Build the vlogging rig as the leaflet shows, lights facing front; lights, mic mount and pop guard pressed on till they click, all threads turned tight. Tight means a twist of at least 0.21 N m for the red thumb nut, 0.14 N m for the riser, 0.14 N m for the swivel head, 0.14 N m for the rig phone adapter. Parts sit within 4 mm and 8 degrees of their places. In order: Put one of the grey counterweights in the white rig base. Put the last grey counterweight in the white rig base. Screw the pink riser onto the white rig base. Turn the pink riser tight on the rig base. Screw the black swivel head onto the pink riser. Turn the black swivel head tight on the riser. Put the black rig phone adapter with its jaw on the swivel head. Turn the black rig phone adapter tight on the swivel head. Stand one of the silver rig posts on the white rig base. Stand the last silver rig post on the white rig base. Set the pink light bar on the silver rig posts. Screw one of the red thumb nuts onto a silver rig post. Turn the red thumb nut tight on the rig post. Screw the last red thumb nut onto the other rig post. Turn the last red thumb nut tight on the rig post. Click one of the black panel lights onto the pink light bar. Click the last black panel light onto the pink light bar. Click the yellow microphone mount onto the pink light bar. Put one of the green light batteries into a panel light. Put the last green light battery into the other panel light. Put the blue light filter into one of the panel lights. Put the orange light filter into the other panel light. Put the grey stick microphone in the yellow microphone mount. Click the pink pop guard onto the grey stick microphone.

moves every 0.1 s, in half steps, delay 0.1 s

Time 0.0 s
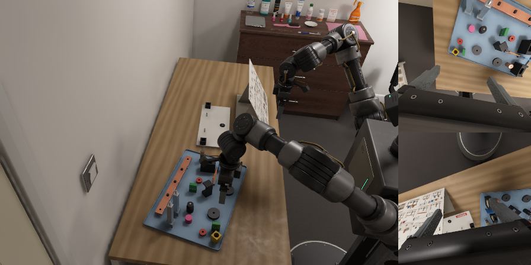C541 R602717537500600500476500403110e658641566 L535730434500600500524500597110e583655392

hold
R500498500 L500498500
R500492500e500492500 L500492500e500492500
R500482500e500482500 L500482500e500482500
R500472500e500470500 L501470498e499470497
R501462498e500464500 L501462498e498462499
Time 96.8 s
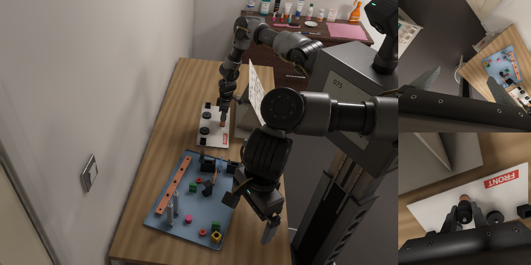C541 R549779598500600500478500403031e564648596 L536658355500600500455500589110e599584354

R502500501500498500515
hold
hold
hold
R499490497
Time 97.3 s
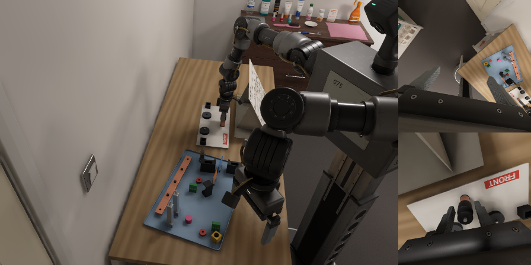C541 R550779598500600500478500402046e564648596 L536658355500600500455500589110e599584354

R499466497
R500434500
R499400502
R499384497500494500500
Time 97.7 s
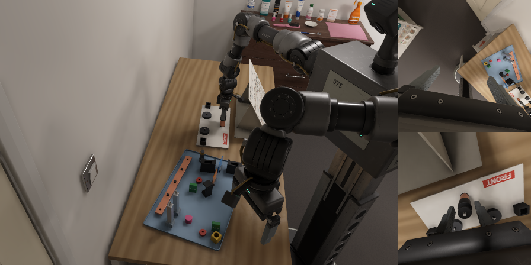C541 R549773598500600500478500402046e563642596 L536658355500600500455500589110e599584354

R500396493500476500500
R500428488500456500500
R497460483498434499500
R494482477498422499500
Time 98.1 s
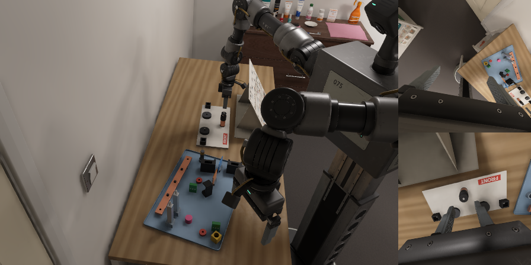C541 R549754596499600501493500400046e559622593 L536658354500600500455500589110e599584354

R492492468498416499500
R490496460500414500500
R491496451500414500500
R490496446500416500500
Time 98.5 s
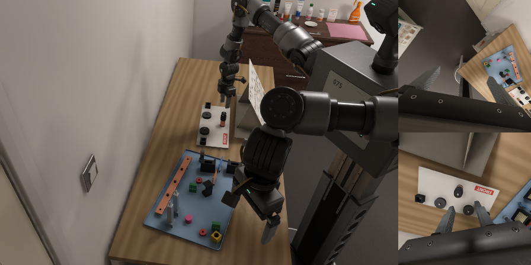C541 R548751591500600500546500411046e558619591 L536658355500600500455500589110e599584354

R489496440500416500500
R487500436500416500500
R486502431500414500500
R485504428500414500503
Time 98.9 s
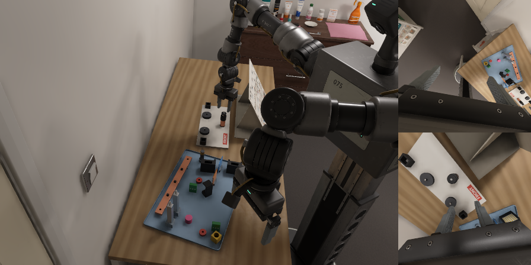C541 R546751580500600500587500450046e556620590 L536658354500600500455500589110e599584354

R486504424500414500500e493534500
R483504420500416500500
R483506417500416500500
R482506414500416500500
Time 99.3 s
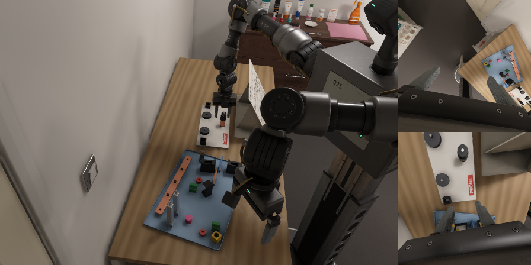C541 R543752565500600500600500506049e555626591 L536658355500600500455500589110e600584354

R483508412500414500500
R482510414500416500504
R482512411500416500500e525676480
R481512406500416500504e486640452
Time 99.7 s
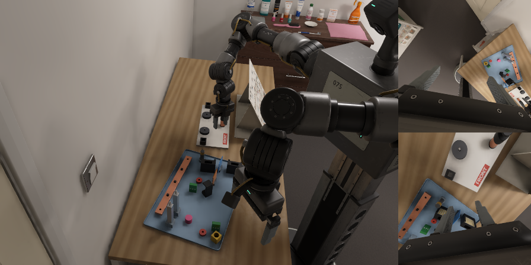C541 R539753548500600500580500560050e562651595 L536658355500600500455500589110e600584354

R479512405502414501500e452590438
R481514406502414501500e437560432
R479512407500416500500e431538431
R483514410500416500500e429526429
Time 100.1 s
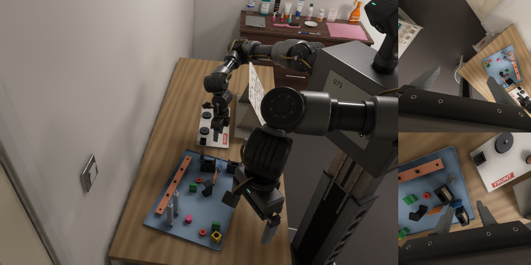C541 R536755530500600500534500594054e556672584 L536658355500600500455500589110e599584354

R482514414500416500500e429514427
R484514415500416500500e430504425
R483514417500416500500e432496424
R484514418500414500500e433486423
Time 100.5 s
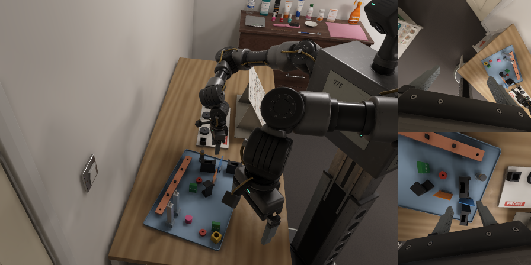C541 R532758513500600500478500598054e542676570 L536658355500600500455500589110e600584354

R485516421500414500500e436480422
R486514426500416500500e441474423
R486516434500416500500e454484429
R487516439500416500500
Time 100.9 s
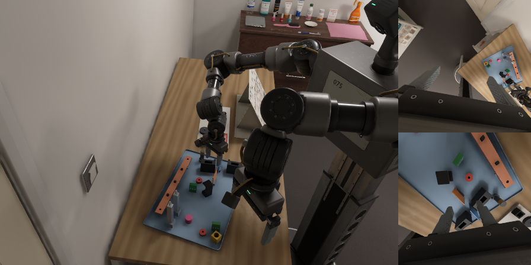C541 R529762497500600500428500569054e529672554 L536658354500600500455500589110e599584354

R490516443498416499500
R489516447498414499500
R490516453500414500500
R493516460500416500500
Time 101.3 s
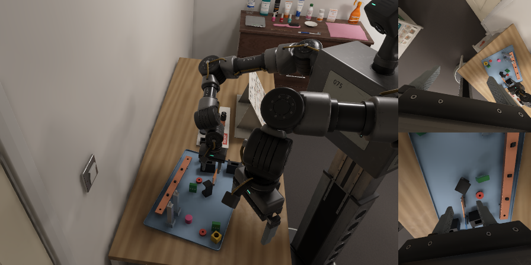C541 R527765486500600500402500519054e524673542 L536658355500600500455500589110e599584354

R495514468500418500500
R495516475499424502500
R497518483499434502500
R498520492500452500500
